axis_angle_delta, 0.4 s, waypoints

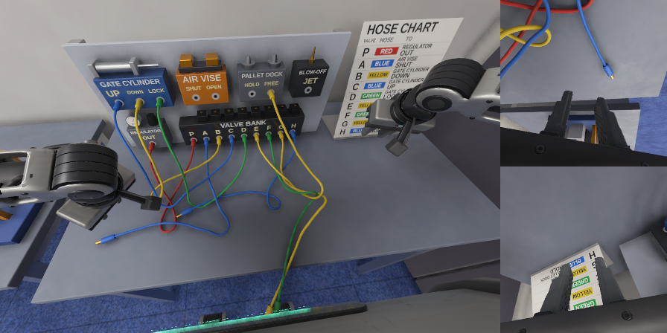R 449 -379 178, 47 -17 -87, 34 94 0, 30. L 334 275 134, 23 44 -87, -89 46 0, 30. Base. Head -7 52. Camera 115 -9 512, 61 -8 -79, -12 -99 0

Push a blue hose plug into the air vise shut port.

right position: 0.0 0.0 0.0
left position: -4.9 2.6 -5.0; rotation: 0.01 0.02 1.00 18.4
head: 0.0 -0.2
